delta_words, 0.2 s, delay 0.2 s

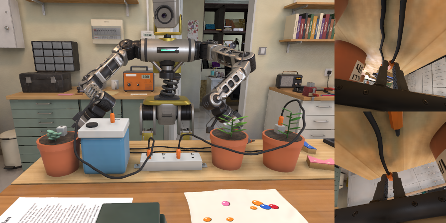R -375 325 768, -69 72 -6, 1 -7 -100, 12. L 315 325 788, 69 72 -7, 1 8 100, 13. Base. Camera 1206, 0 26 97, 100 -1 0

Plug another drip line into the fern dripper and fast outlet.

R right 27 up 79 near 8 tipnear 15 cw 5 tipleft 2 close 12 L left 6 up 78 near 9 tipnear 15 ccw 7 tipright 2 close 12 B500500500
